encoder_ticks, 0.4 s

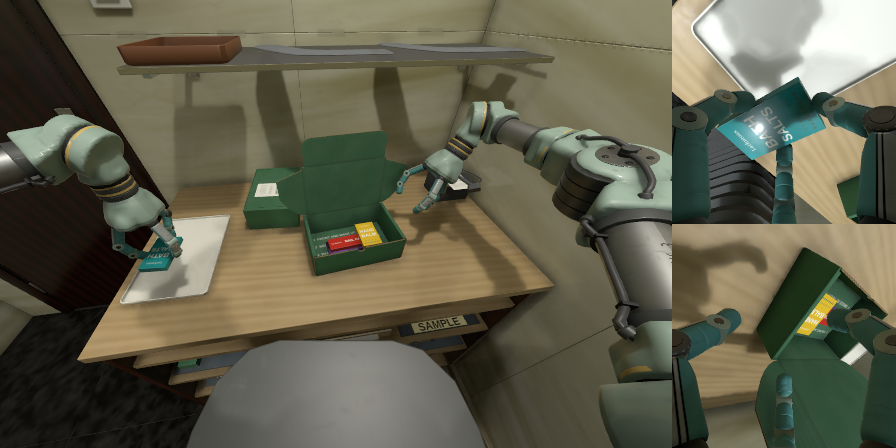R joints 99 30 -107 45 -79 108 51, 614 -218 130, -16 49 -86, -25 82 51, 86, tips 0 -51 146, 44 26 146, -44 25 146. L joints 116 65 -114 104 -113 105 8, 452 397 123, 0 0 -100, 100 8 0, 59, tips 0 37 146, 33 -19 146, -33 -19 147. Torso joints 257. Base. Head 0 43. Camera 108 1 518, 73 0 -69, 0 -100 0
3172,2386,830,2560,1146,3275,2627,86,0,-51,146,44,26,146,-44,25,146,3371,2790,747,3233,760,3245,2133,59,0,37,146,33,-19,146,-33,-19,147,257,0,0,2048,2049,2538

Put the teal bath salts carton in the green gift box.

3173,2387,830,2562,1146,3274,2628,86,0,-51,146,44,26,146,-44,25,146,3298,2624,834,3277,789,3214,2398,44,0,32,145,25,-15,145,-23,-16,145,257,0,0,2048,2048,2538
